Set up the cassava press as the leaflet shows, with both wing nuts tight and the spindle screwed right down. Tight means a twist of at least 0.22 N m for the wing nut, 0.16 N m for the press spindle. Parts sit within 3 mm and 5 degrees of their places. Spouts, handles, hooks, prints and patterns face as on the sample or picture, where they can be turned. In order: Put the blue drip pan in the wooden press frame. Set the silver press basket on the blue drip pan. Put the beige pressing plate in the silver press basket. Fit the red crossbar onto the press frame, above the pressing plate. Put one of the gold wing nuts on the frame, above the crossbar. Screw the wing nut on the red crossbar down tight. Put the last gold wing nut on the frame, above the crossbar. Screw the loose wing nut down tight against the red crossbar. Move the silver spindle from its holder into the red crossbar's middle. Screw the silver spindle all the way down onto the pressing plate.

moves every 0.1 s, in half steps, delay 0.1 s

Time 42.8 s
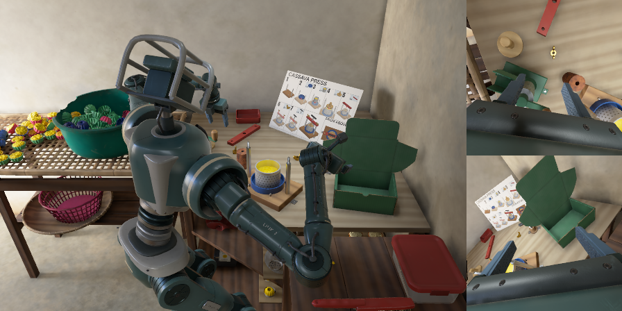C532 R574675518547548574571528436110e537679410 L475701635514596523587499451064e395653631

L449556574496494502496
L450558575497494504500
L452558574499494503496
L455560571498496501500
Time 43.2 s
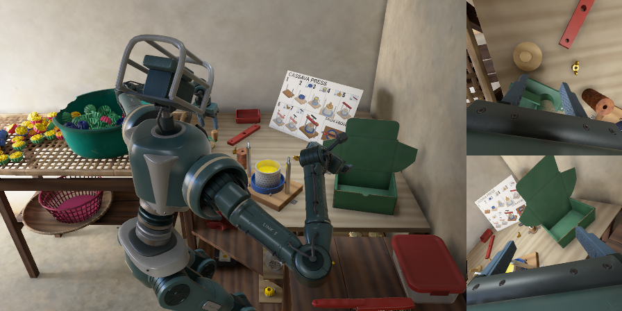C532 R574675518547548574571528436110e537679410 L465712650511597521589500454060e385659627

L459562562498496501500
L474550544500496500500
L488534525
L496518509
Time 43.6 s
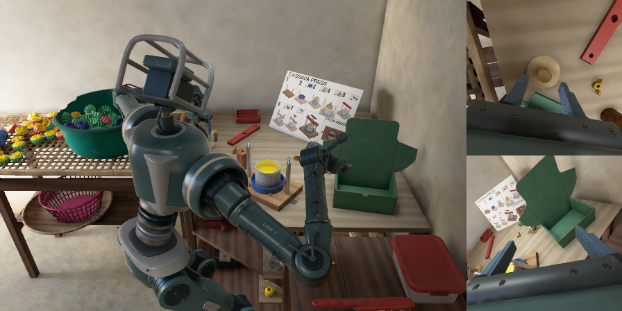C532 R574675518547548574571528436110e537679410 L456725664510597520590500457056e381661626

hold
hold
hold
L504506498
L507514496498498501500
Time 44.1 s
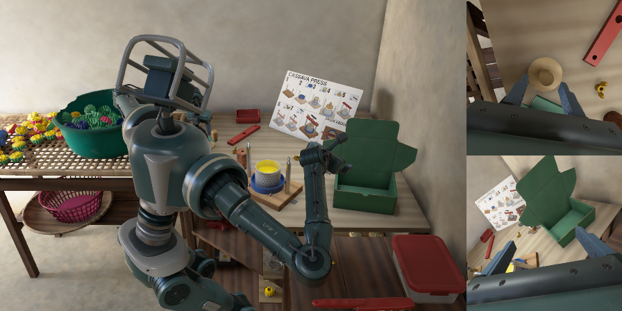C532 R574675518547548574571528436110e537679410 L456727664510597521590500457056e382662626

L507526496
L507536501
Re501500502 L505540504e516496507
L504538507
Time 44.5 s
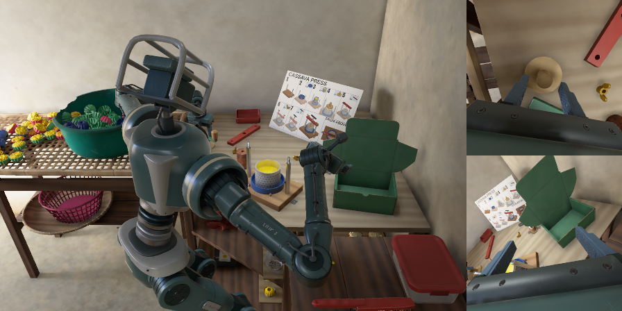C532 R574675518547548574571528436110e537680410 L457732664509598520591500458056e384662627

L506528506
L502522504
hold
L500502500
